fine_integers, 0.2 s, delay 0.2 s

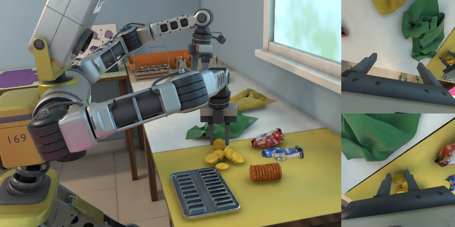R 488 51 27, 0 0 -100, 94 -35 0, 36. L 490 309 180, -14 0 -99, 4 -100 0, 110. Base. Camera 194 -941 514, 13 93 -35, 98 -17 -7
48757,5149,2703,-25804,-17846,-32,3638,49038,30899,18021,31318,609,-2204,11000,0,0,0

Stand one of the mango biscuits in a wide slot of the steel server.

48537,4727,5623,-25734,-17949,-29,3429,49039,30900,18020,31319,609,-2203,11000,-1,-2,-1
